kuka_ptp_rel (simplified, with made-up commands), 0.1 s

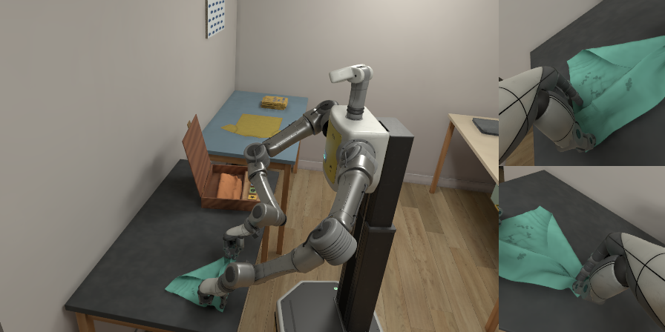R joints 70 -4 -96 85 33 -91 132, 519 228 65, 3 11 -99, 95 -30 0, 0, tips 18 44 133, 18 59 134, 7 48 68, -11 47 60. L joints 43 75 -87 97 39 -11 53, 587 420 16, -4 -12 -99, -95 32 0, 36, tips 13 -15 134, 16 -86 135, 7 -47 80, -11 -43 71. Torso joints 785. Base. Camera 537 1458 1118, -5 -88 -46, -100 3 4

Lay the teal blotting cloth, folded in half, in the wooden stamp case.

L: PTP_REL {A1 0.07, A2 -0.01, A3 -0.08, A4 -0.03, A5 0.06, A6 0.02, A7 -0.02}
L: GRIP(14.9)
L: SET_thumb({thumb_x 1.0, thumb_y -4.8, thumb_z -0.1})
L: SET_index({index_x 1.1, index_y 3.8, index_z -0.1})
